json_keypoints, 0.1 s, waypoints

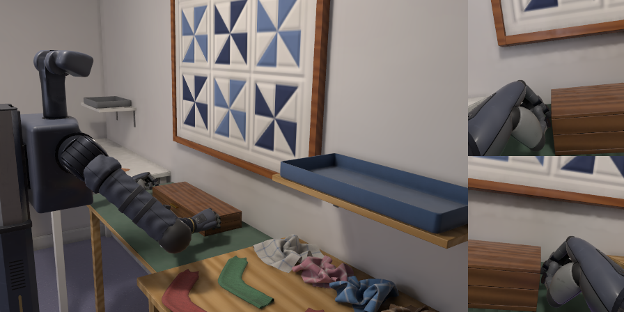R 581 -75 55, 67 45 -59, 73 -28 62, 0, tips 21 44 81, 17 50 125, 6 44 74, -10 40 66, -22 39 60. L 590 442 57, 63 -47 -61, -76 -26 -59, 0, tips 21 -44 80, 17 -51 125, 6 -44 75, -10 -40 66, -22 -39 60. Base. Camera -282 -1462 705, 55 80 -23, 82 -57 1
{"right": {"points": [500.6, -129.1, 125.9, 573.9, -72.6, 49.0, 588.5, -78.2, 61.4], "thumb": [21.3, 44.3, 80.5], "index": [16.9, 49.7, 125.0], "middle": [5.7, 43.6, 74.4], "ring": [-10.1, 40.1, 66.3], "little": [-22.0, 39.0, 59.8]}, "left": {"points": [513.7, 498.4, 130.4, 582.2, 439.3, 51.0, 597.5, 444.5, 62.8], "thumb": [21.1, -44.2, 80.1], "index": [16.7, -50.7, 125.3], "middle": [6.5, -43.5, 74.8], "ring": [-9.6, -40.5, 65.9], "little": [-22.0, -38.6, 59.9]}, "base": [0.0, 0.0, 0.000]}

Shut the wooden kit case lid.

{"right": {"points": [500.7, -126.1, 124.7, 573.3, -68.9, 47.5, 588.0, -74.4, 59.9], "thumb": [20.9, 44.1, 80.8], "index": [17.0, 46.5, 123.9], "middle": [5.7, 43.6, 74.3], "ring": [-10.0, 39.7, 66.8], "little": [-22.0, 39.0, 59.7]}, "left": {"points": [514.8, 494.7, 125.9, 582.4, 434.9, 46.3, 597.8, 440.0, 58.0], "thumb": [21.1, -44.3, 80.1], "index": [17.8, -45.2, 123.3], "middle": [6.5, -43.5, 74.7], "ring": [-9.5, -39.7, 66.3], "little": [-22.0, -38.6, 59.8]}}
